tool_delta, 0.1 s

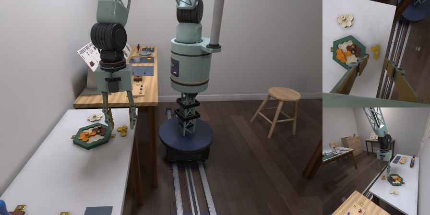R -170 448 626, 0 100 -1, 100 0 7, 70. Base. Camera 1316, -1 51 86, 100 1 0

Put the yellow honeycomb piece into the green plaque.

R505498503499500505500 B500500500
